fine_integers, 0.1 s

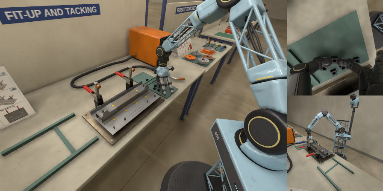R 388 -579 822, -6 11 -99, -43 89 13, 12, tips 0 -20 157, 30 122 159, 0 15 159, -30 122 160. Base. Camera 472 284 1433, 4 -77 -64, -99 -10 5
38775,-57870,82154,6960,-30226,-1940,1193,0,-2044,15749,3034,12212,15929,0,1479,15917,-3035,12177,15953,0,0,0

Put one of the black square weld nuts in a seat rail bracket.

38905,-57826,84130,6959,-30227,-1938,0,0,-1552,15538,3034,11412,16529,0,790,15616,-3034,11377,16553,-3,-2,-1
